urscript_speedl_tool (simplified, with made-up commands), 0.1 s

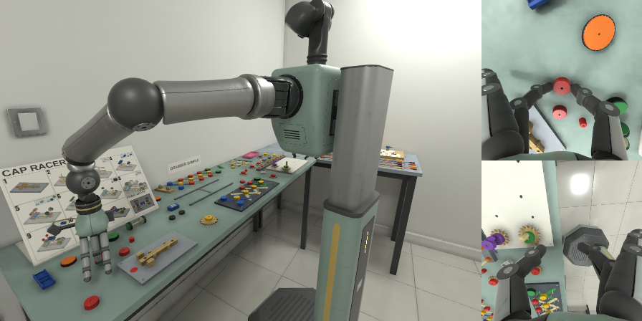R 365 347 1331, -1 100 0, 83 1 -55, 51, tips 0 -35 145, 23 100 131, 0 33 147, -23 102 129. L -420 441 555, 2 100 -3, -51 3 86, 27, tips 0 24 145, 23 -100 132, 0 -21 147, -23 -102 129. Base. Camera 460, 0 27 96, 100 1 0

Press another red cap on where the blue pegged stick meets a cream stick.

right: speedl(in_tool([0.000, 0.000, 0.000, 0.00, 0.00, 0.00]), a=5)
right: rq_move(151)
right: set_thumb([0.000, 0.000, 0.000])
right: set_index([0.000, 0.000, 0.000])
right: set_middle([0.000, 0.000, 0.000])
right: set_ring([0.000, 0.000, 0.000])
left: speedl(in_tool([0.004, -0.001, -0.028, 0.00, 0.00, 0.00]), a=5)
left: rq_move(235)
left: set_thumb([0.000, -0.090, -0.043])
left: set_index([0.000, 0.024, 0.017])
left: set_middle([0.000, 0.149, -0.082])
left: set_ring([0.000, 0.026, 0.026])
set_base([0.000, 0.000, 0.00])
